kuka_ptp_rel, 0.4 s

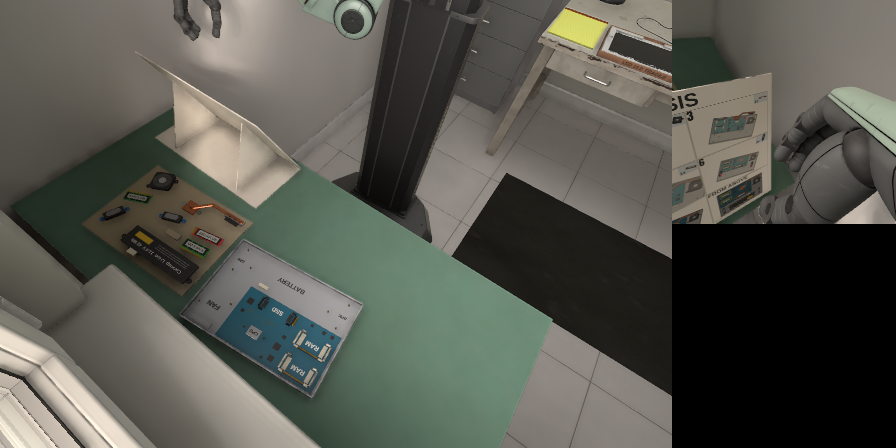R joints 72 14 110 14 -96 -2, 316 -466 284, 10 21 -97, 49 -86 -14, 40, tips 19 27 149, 27 86 150, 5 85 150, -16 86 145. Torso joints 814. Base. Camera 991 291 836, -52 -24 -82, -51 86 7

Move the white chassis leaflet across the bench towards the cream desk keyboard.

PTP_REL {A1 -11.11, A2 10.97, A3 -4.69, A4 -6.25, A5 -13.60, A6 -16.01}
GRIP(39.3)
